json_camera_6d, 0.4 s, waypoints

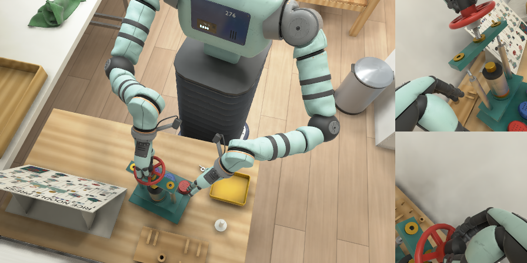R -141 104 853, -2 45 89, -25 86 -44, 20, tips 14 20 104, 21 52 105, 6 53 105. L 6 160 958, -20 27 94, 71 -63 33, 72, tips 13 2 106, 20 -81 107, 5 -85 106. Base. Camera 1164, 1 -45 -89
{"right": {"position": [-0.141, 0.104, 0.853], "rotation": [0.968, 0.232, -0.100, -0.252, 0.860, -0.443], "gripper": 0.020, "thumb": [0.014, 0.020, 0.104], "index": [0.021, 0.052, 0.105], "middle": [0.006, 0.053, 0.105]}, "left": {"position": [0.006, 0.160, 0.958], "rotation": [-0.678, -0.732, 0.066, 0.707, -0.625, 0.331], "gripper": 0.072, "thumb": [0.013, 0.002, 0.106], "index": [0.020, -0.081, 0.107], "middle": [0.005, -0.085, 0.106]}, "base": [0.000, 0.000, 0.000]}

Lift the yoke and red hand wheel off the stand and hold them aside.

{"right": {"position": [-0.156, 0.086, 0.840], "rotation": [0.968, 0.224, -0.113, -0.251, 0.863, -0.439], "gripper": 0.005, "thumb": [0.015, 0.041, 0.098], "index": [0.018, 0.041, 0.101], "middle": [0.005, 0.043, 0.100]}, "left": {"position": [0.006, 0.159, 0.958], "rotation": [-0.679, -0.731, 0.067, 0.707, -0.625, 0.331], "gripper": 0.077, "thumb": [0.013, 0.006, 0.104], "index": [0.020, -0.087, 0.105], "middle": [0.005, -0.084, 0.105]}, "base": [0.000, -0.001, 0.001]}
